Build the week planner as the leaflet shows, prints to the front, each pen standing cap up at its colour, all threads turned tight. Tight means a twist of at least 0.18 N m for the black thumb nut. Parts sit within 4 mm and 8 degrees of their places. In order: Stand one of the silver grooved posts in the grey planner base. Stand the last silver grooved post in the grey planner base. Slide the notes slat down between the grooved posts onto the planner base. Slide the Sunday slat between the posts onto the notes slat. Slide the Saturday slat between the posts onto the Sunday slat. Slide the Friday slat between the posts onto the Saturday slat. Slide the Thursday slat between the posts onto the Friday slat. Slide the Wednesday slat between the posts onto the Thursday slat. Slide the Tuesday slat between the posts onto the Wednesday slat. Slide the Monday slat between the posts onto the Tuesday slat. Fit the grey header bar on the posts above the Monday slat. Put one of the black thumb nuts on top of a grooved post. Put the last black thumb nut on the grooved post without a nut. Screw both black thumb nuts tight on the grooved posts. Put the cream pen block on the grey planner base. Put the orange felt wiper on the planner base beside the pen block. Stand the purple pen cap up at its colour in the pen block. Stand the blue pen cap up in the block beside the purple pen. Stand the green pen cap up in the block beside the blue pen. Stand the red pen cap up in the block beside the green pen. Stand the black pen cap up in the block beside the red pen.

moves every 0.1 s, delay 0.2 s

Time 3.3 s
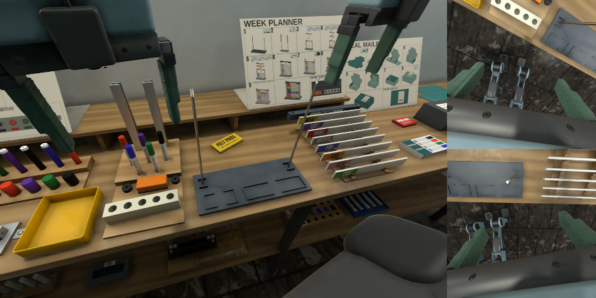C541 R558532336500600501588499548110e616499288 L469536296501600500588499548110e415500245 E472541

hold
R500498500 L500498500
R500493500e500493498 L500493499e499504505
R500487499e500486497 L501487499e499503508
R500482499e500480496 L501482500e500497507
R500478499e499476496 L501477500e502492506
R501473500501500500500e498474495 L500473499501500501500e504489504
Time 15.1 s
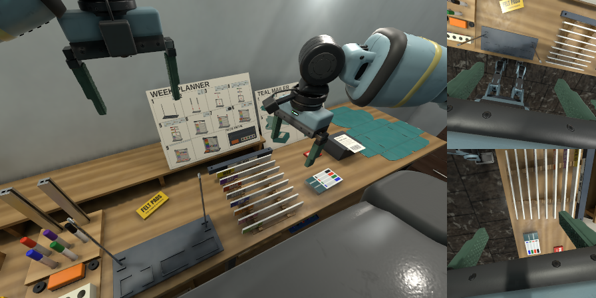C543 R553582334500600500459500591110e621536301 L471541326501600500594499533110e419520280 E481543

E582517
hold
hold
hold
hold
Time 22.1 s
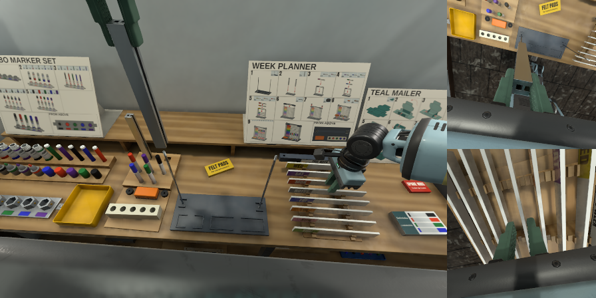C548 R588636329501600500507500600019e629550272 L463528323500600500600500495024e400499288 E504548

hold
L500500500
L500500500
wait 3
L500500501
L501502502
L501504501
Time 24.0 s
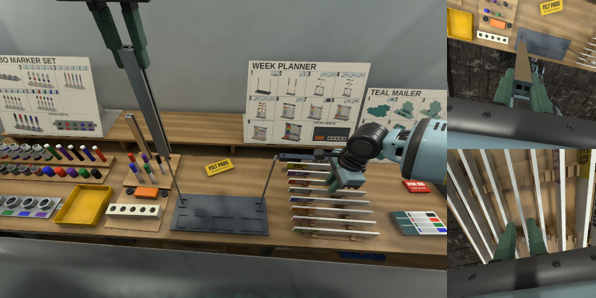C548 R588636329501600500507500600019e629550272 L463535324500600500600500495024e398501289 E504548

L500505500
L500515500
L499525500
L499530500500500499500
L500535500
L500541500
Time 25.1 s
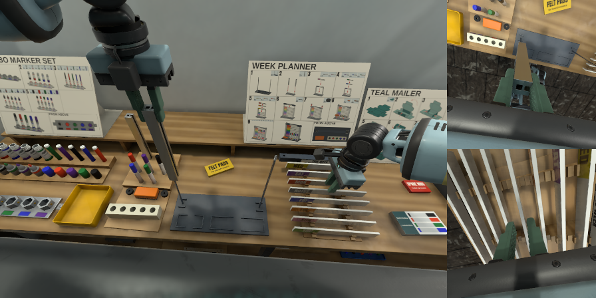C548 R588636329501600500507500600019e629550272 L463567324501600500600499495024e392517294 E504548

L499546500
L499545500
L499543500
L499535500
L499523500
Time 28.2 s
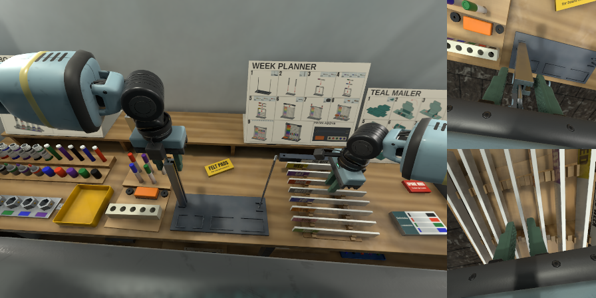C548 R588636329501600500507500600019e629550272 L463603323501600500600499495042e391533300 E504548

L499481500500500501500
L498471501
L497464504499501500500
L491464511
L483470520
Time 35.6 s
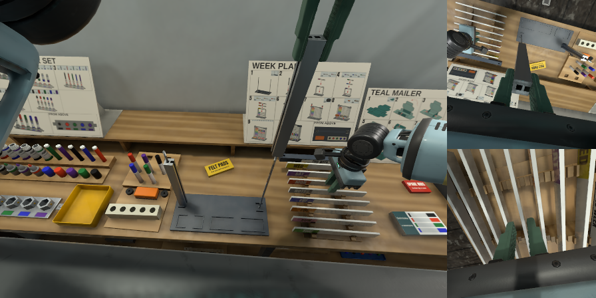C548 R588636329500600500507500600019e629550272 L529530320501600500400501505024e461501295 E504548

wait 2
L499501500
L499502500
L500504500
L500504500
L500504500
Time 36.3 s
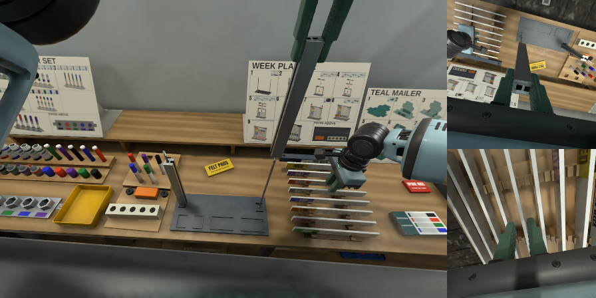C548 R588636329500600500507500600019e629550272 L529531320501600500400501505024e461501296 E504548

L500504500
L500505500
L500505500
L500504500
hold
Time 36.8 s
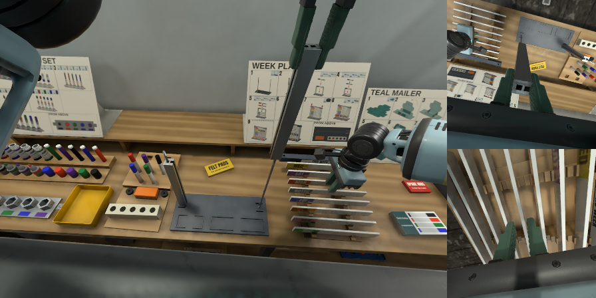C548 R588636329500600500507500600019e629550272 L529533320501600500400501505024e460503297 E504548

hold
hold
L500505500
L500516500
L499525500
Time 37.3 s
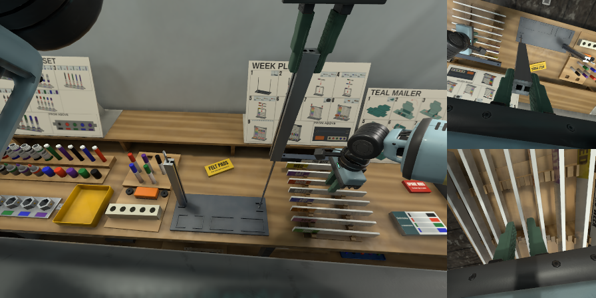C548 R588636329500600500507500600019e629550272 L529535320501600500400501505024e459503297 E504548

L500534500
L501550502
L502561503
L500547502
L499544499
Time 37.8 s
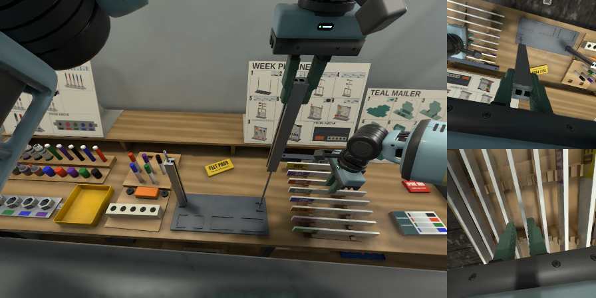C548 R588636328500600500507500600019e629550271 L529553319501600499400501505023e455512303 E504548

L499545499
L500546501
L500547501
L500547501
L500545500
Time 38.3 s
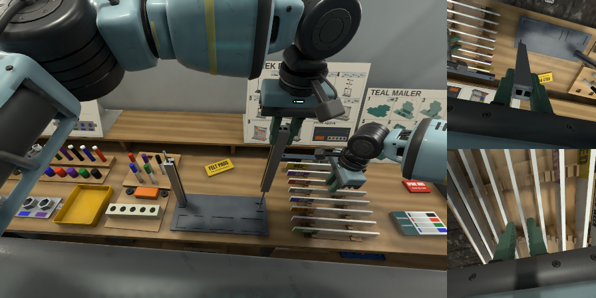C548 R588636329500600500507500600019e629550272 L529579320501600500400501505024e453525309 E504548

L500542500
L500535500
L500523501
L500514500
L500511500
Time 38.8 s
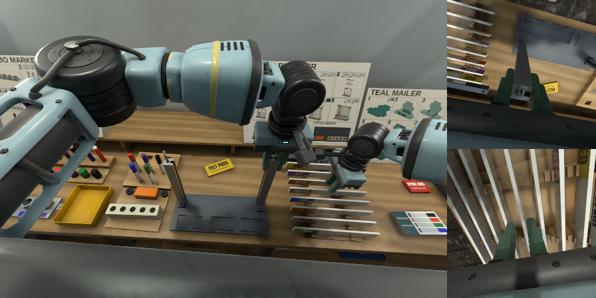C548 R588636329500600500507500600019e629550272 L529599320501600500400501505024e453537312 E504548

L500509500
hold
hold
hold
L500500500500500500518
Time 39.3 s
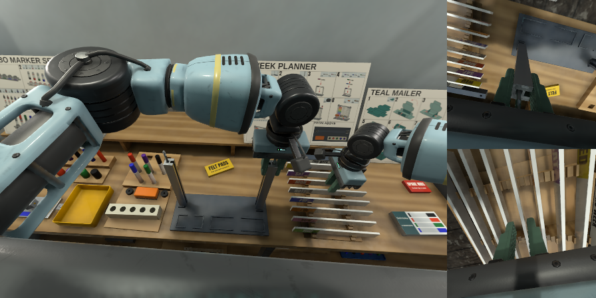C548 R588636329500600500507500600019e629550272 L529603320501600500400501505024e453539312 E504548

hold
hold
hold
R500502500
R500511501500501500500
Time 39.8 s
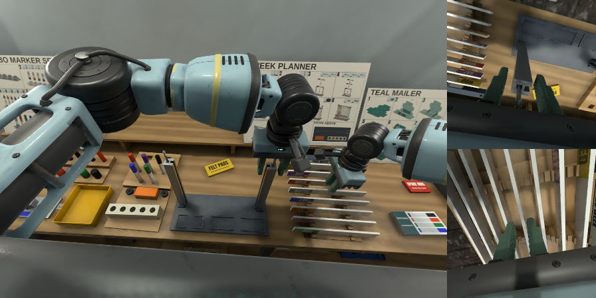C548 R588636329500600500507500600019e629550272 L529603320501600500400501505042e453539312 E504548

R500520501
R499522501
R500517501
R500509500
hold
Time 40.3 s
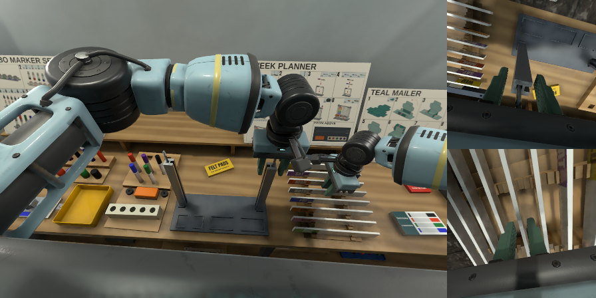C548 R588644329500600500508500600019e627554274 L529603320501600500400501505042e453539312 E504548

hold
R500500500500500499482
hold
hold
hold
hold
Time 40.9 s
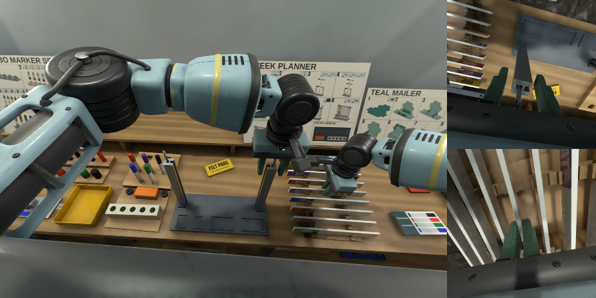C548 R588645329501600500508500600005e627555274 L529603320501600500400501505042e453539312 E504548

hold
L500489500
R500498500 L500477500
R500491500 L499467500
R499482500 L497463501500500500495e496478497
R494472503 L490463504500498500500e491477497
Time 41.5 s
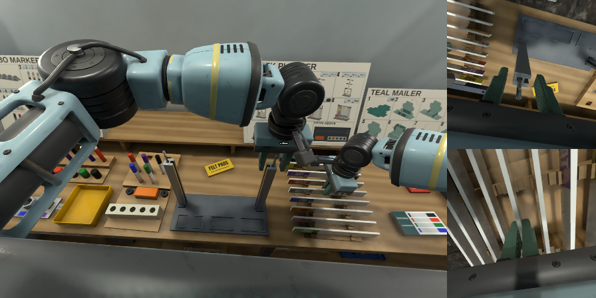C548 R588644329501600500508500600005e627554274 L529594320501600500400501505042e453535311 E504548

R486466506 L482469507500496500500
R473465512 L472485512500494500500
R461467516e481485523 L464503516499492500500
R453466517e475483527 L456520519499490500500
R450465515e472484526 L451531521500489500500
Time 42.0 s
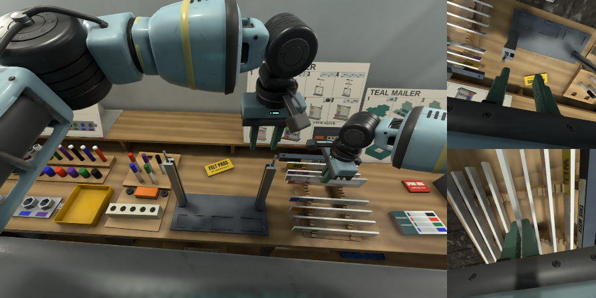C548 R577627334501600500508500600005e623547279 L517583325501600500400501496037e441529312 E504548

R449464511e471484524 L450536521500489500500
R449464506e470483522 L450538521500489501500
R449464502e470483520 L450538521500489501500
R449464499500499501500e469482518 L450536521500489500500
R449465494e468481515 L450538521500489500500
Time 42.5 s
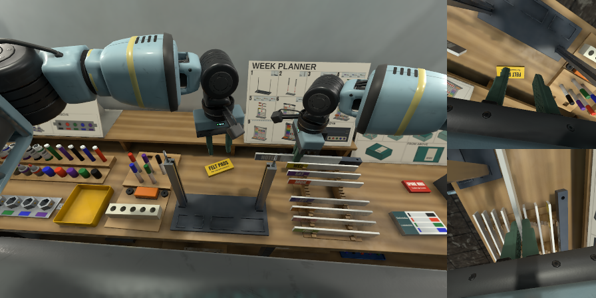C548 R549607339501600500508500600005e607538292 L490602336500600500403500476037e418538312 E504548

R449464491 L450537522500489500500
R450464486 L452535521500489500500
R451467482 L455535519500490500500
R452466481e465478507 L464527515501492500500e483510493
R452466479500499500500 L475518510501494500500
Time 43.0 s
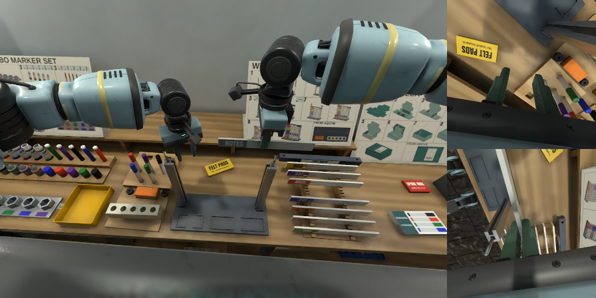C548 R522588333500600500507500600005e590528299 L464622348501600499410500456037e401549307 E504548

R456469480 L488508505
R461474482
R471486486
R480499491
R489510495e490502502
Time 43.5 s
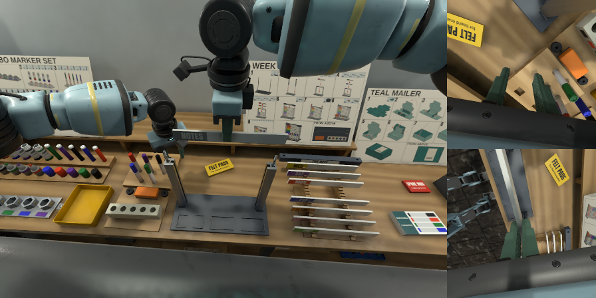C548 R500573323501600501506499600005e572519300 L457627350501600500413501452037e398550305 E504548

R495516498e496504502 L500500501
R499515499
R500512500
R500506501
R500502500
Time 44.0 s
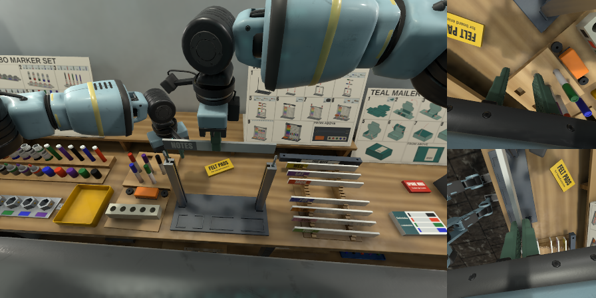C548 R496580322501600500506500600005e569521301 L457627350501600500412501452037e398550305 E504548

hold
hold
hold
Re498492498
Re495479493
Re492471489
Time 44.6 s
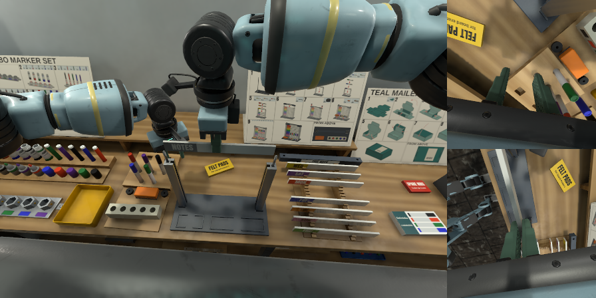C548 R496580322500600500506500600005e569520301 L457627350501600500412501452037e398550305 E504548

R500499500e490470487
R501501500499500500500e488472487
Re487473486
Re485474485 L500500500
R500499500e484474483
